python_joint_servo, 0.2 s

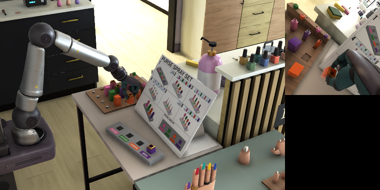R joints -12 20 -6 104 -1 21 2, 573 66 98, -2 -4 -100, 100 9 -3, 12, tips 15 27 124, 15 64 125, 7 44 64, -10 41 57, -21 40 52. Torso joints 558. Base. Camera -84 -1344 1033, 39 76 -51, 89 -45 1
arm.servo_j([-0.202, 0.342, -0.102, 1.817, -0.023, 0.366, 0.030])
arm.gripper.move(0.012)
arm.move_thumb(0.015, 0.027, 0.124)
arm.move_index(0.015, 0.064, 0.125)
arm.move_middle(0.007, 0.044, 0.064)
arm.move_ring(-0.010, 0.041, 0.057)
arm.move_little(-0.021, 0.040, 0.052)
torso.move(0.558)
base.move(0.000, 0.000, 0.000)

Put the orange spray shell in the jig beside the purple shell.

arm.servo_j([0.069, 0.288, 0.025, 1.871, 0.110, 0.391, -0.285])
arm.gripper.move(0.000)
arm.move_thumb(0.017, 0.049, 0.117)
arm.move_index(0.018, 0.043, 0.117)
arm.move_middle(0.007, 0.045, 0.062)
arm.move_little(-0.021, 0.040, 0.051)
